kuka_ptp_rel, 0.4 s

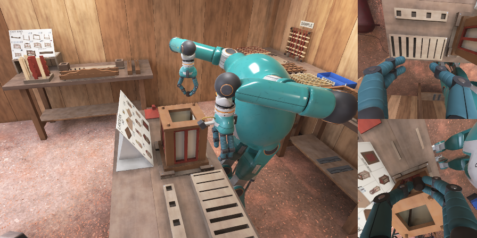R joints 107 53 -60 123 108 -98 -66, 337 -76 269, 0 0 -100, -95 32 0, 15, tips 0 -15 144, 12 17 146, -12 17 146. L joints 128 112 -99 113 -71 97 -63, 352 440 291, -1 0 -100, 1 -100 0, 49, tips 0 34 145, 12 -33 146, -12 -32 146. Torso joints 456. Base. Camera 599 964 766, -17 -83 -53, -98 20 -1

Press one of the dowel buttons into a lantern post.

R: PTP_REL {A1 6.71, A2 -10.93, A3 -2.06, A4 -7.27, A5 1.11, A6 0.56, A7 5.25}
R: GRIP(0.4)
L: PTP_REL {A1 0.12, A2 -0.01, A3 0.11, A4 0.03, A5 0.04, A6 0.12, A7 0.10}
